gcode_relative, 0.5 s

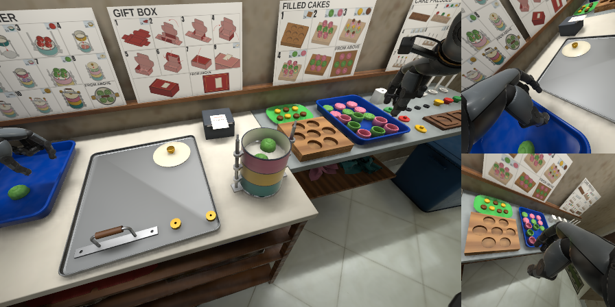R 521 -472 261, 0 -1 -100, 86 -51 0, 42, tips 17 18 124, 26 76 125, 6 76 125, -13 40 67. L 569 470 123, -10 -17 -98, -91 40 2, 30, tips 16 -14 123, 26 -78 125, 6 -44 75, -13 -40 66. Base. Head -7 43. Camera 132 -10 511, 72 -9 -69, -12 -99 0

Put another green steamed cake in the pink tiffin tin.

T1 G91 G1 X0.0 Y0.0 Z0.0 A0.0 B0.0 C0.0 S41.7
T2 G91 G1 X-2.8 Y103.2 Z-51.7 A-0.1 B-0.1 C15.3 S30.2
